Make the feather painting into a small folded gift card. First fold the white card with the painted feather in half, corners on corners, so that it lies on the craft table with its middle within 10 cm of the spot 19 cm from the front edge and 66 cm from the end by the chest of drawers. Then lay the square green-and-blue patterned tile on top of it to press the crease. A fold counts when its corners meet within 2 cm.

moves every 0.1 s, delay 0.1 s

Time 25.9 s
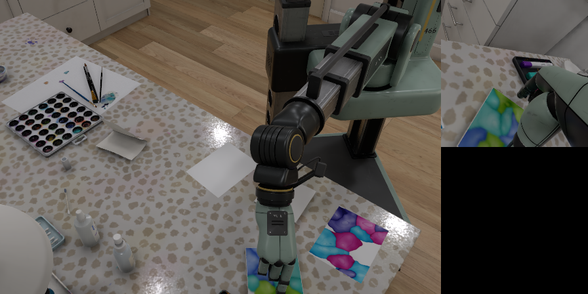C545 R521672342493600498500498400070t515488623i515603625m506544575r490540567e535624391

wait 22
R500502499
R500504499
R500505499
R500505500
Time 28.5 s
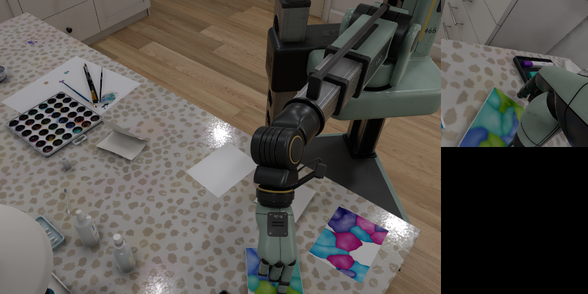C545 R521673341493600498500498400070t515488623i515603625m506544575r490540567e535625390

R500505500
R500506500
R500506500
R500506499
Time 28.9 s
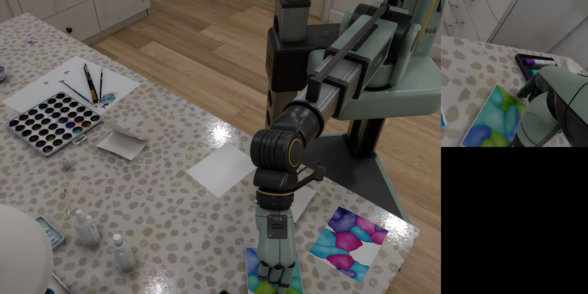C545 R521675342493600498500498400071t515487623i515603625m506544575r490540567e535627391

R500506499
R500506500t501501500
R500500499
R500499500t501502501i500504499
